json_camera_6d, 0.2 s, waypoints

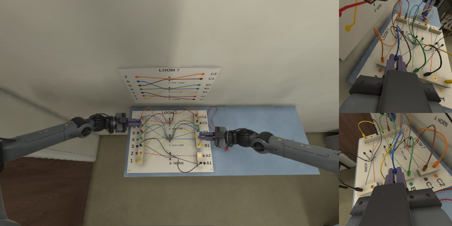R 177 126 766, -86 5 52, 16 -92 35, 10. L -175 55 794, 85 3 53, 19 92 -36, 10. Base. Head 0 69. Camera 860, 0 -36 -93
{"right": {"position": [0.177, 0.126, 0.766], "rotation": [-0.492, -0.387, -0.780, 0.163, -0.921, 0.355], "gripper": 0.010}, "left": {"position": [-0.175, 0.055, 0.794], "rotation": [0.494, -0.401, -0.771, 0.186, 0.915, -0.357], "gripper": 0.010}, "base": [0.000, 0.000, 0.000], "head": [0.000, 1.200]}

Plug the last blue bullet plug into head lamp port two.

{"right": {"position": [0.179, 0.131, 0.778], "rotation": [-0.492, -0.387, -0.780, 0.163, -0.921, 0.355], "gripper": 0.000}, "left": {"position": [-0.175, 0.061, 0.807], "rotation": [0.494, -0.401, -0.771, 0.186, 0.915, -0.357], "gripper": 0.000}, "base": [0.000, 0.000, 0.000], "head": [0.002, 1.200]}
